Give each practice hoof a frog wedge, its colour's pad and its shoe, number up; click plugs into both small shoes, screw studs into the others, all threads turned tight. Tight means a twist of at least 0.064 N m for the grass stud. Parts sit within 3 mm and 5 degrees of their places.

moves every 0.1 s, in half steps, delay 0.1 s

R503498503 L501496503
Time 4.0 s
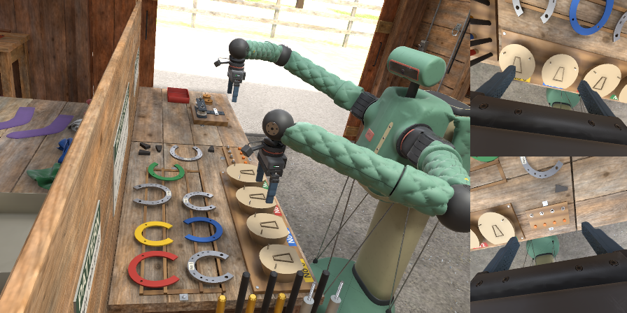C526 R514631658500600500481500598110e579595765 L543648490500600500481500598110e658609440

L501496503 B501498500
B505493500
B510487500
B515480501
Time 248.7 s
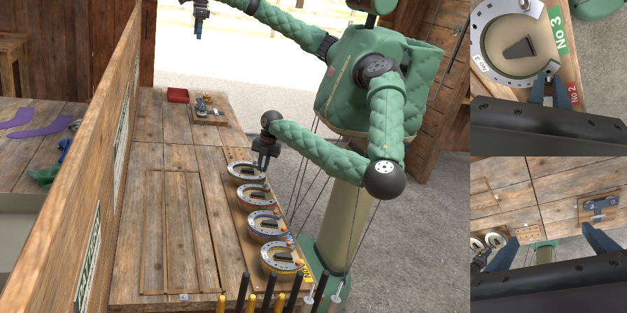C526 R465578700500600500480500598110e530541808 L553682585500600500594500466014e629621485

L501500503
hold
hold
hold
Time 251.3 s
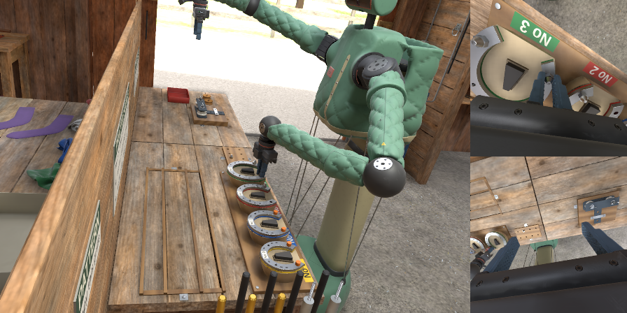C526 R465578700500600500480500598110e530541808 L553687585500600500539500408014e628618484

L502498501499616502500e481480499
L502498501500614500500
L502498501500614500500
L502498501500614500500
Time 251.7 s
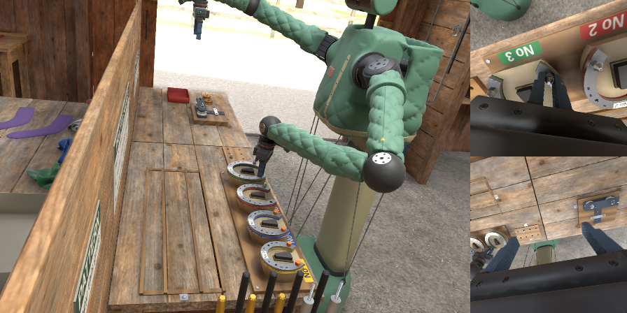C526 R465578700500600500480500598110e530541808 L553687585500600500457500410014e626614484

L502498501500614500500e483484500
L502498501500614500500
L502498501500614500500
L502498501500614500500e480484501
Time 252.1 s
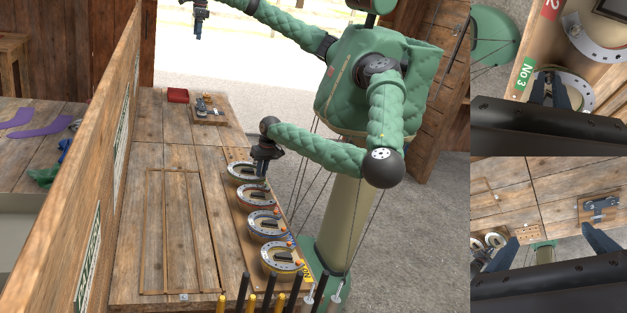C526 R465578700500600500480500598110e530541808 L553687585500600500405500470014e624610483

L502498501499616502500
L502498501499616502500
L502498501500616500500
L502498501500616500500e480482503
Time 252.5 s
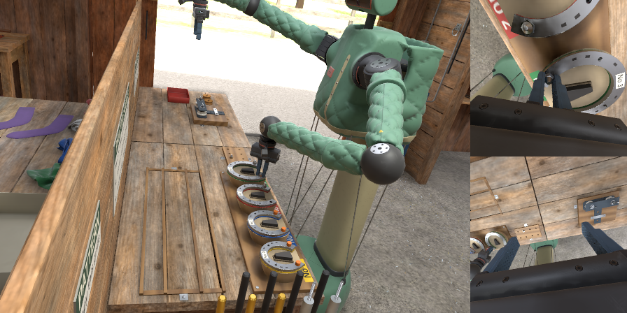C526 R465578700500600500480500598110e530541808 L553687585500600500414500550014e622607482

L502498501500614500500
L502498501500614500500
L501498503499616502500
L501498503499614502500e480482503
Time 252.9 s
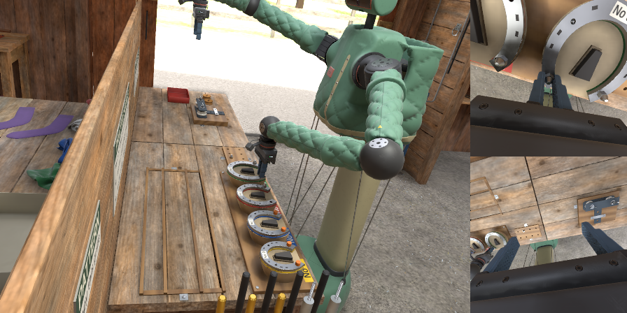C526 R465578700500600500480500598110e530541808 L553687585500600500469500595014e620603482

L503498503500610500510
L501498503500572500500
L501498503500528500500
hold
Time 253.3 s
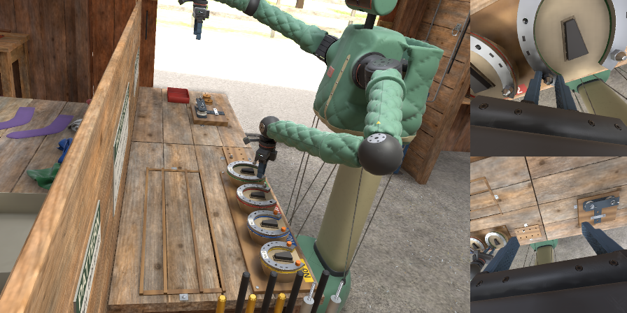C526 R465578700500600500480500598110e530541808 L553687585500600500541500591024e618600482

L504498501500496500500
L504498501500458500500
L502498501500414500500
L502498501500392500500
